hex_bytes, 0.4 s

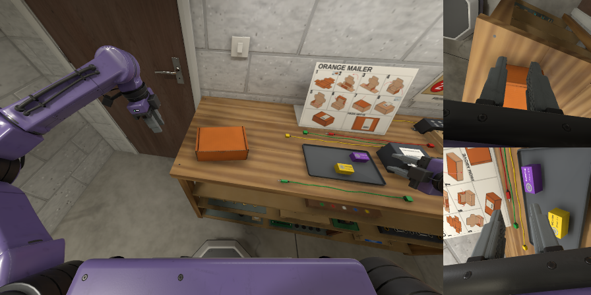R 587 421 263, 11 59 80, -7 81 -59, 34. L -231 375 393, 14 99 0, -4 0 100, 28. Base. Head 0 52. Camera 558, 0 79 61, 100 0 0

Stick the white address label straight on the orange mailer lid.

D6C8FD6AFA7C839846A33800800800800800800B3E800800800800800
